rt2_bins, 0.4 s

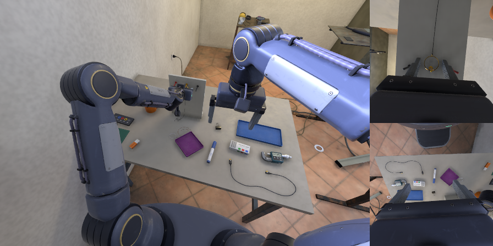R 373 -52 387, 0 0 -100, 0 100 0, 110. L 691 158 236, 90 -5 -43, 6 100 0, 56. Camera 48 17 740, 63 14 -77, 22 -98 0

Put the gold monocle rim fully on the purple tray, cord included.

0 128 128 128 128 128 128 0 128 128 128 128 127 128 137
